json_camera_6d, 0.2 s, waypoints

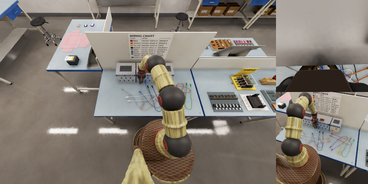R 39 -122 1216, 0 43 90, 100 -1 1, 10. Base. Head 0 63. Camera 1084, 0 -45 -90
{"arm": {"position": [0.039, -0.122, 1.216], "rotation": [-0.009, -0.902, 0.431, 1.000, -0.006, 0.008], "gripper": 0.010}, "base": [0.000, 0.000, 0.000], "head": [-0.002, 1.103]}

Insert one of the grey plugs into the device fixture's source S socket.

{"arm": {"position": [0.039, -0.123, 1.216], "rotation": [-0.009, -0.904, 0.427, 1.000, -0.006, 0.007], "gripper": 0.026}, "base": [0.000, 0.000, 0.000], "head": [-0.003, 1.103]}
